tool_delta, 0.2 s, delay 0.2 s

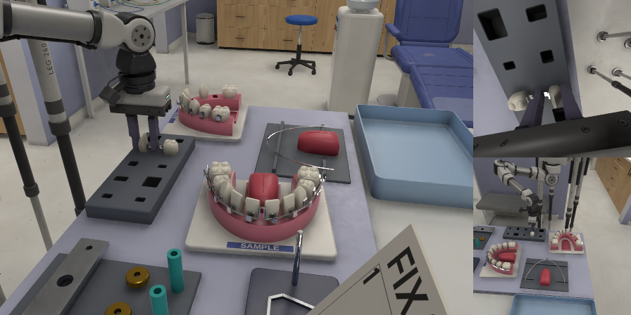R -187 367 705, 0 100 0, -99 0 16, 29. Base. Camera 414, 0 49 87, 100 -1 0

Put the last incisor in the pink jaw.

R500500492500500501492
